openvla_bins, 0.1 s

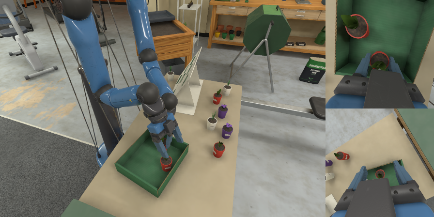R 35 142 682, 38 86 34, -65 51 -56, 78. L -2 166 893, -13 88 45, -84 -33 42, 52. Base. Camera 1573, -3 -76 -65

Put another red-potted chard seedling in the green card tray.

128 128 128 128 128 128 213 128 129 128 128 128 128 180 128 128 128
